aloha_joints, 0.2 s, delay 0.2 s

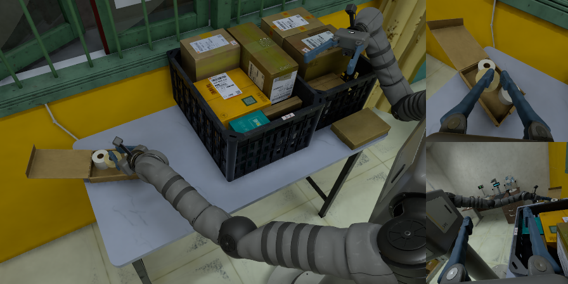R joints 10 37 26 120 -89 108 -63, 384 -250 405, 12 99 -7, 97 -13 -22, 124. L joints 52 12 -33 44 -163 32 4, 882 221 100, 86 -12 -50, -10 -99 6, 15. Camera 209 605 1020, 36 -52 -78, -82 -57 0
[0.902, 0.217, -0.573, 0.759, -2.850, 0.566, 0.078, 0.12, 0.172, 0.638, 0.456, 2.087, -1.548, 1.892, -1.106, 1.00]

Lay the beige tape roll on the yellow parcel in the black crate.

[1.011, 0.402, -0.965, 1.111, -2.869, 0.771, 0.434, 0.00, 0.172, 0.638, 0.456, 2.086, -1.548, 1.892, -1.106, 1.00]
